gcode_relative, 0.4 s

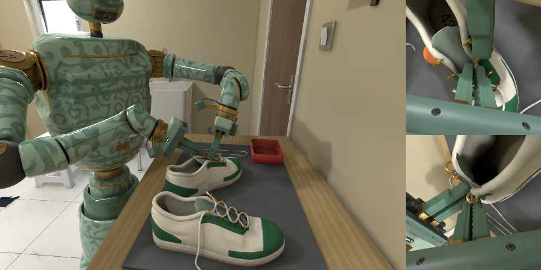R 478 70 112, 56 64 -52, -44 -30 -85, 2. L 513 90 102, -10 -37 -92, -58 78 -25, 5. Base. Camera 871 -385 406, -59 72 -37, 77 64 0

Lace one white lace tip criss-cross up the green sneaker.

T1 G91 G1 X-18.8 Y-16.9 Z11.8 A-1.1 B0.0 C2.2 S0.4
T2 G91 G1 X-4.8 Y-4.5 Z20.3 A0.8 B2.0 C1.5 S7.6
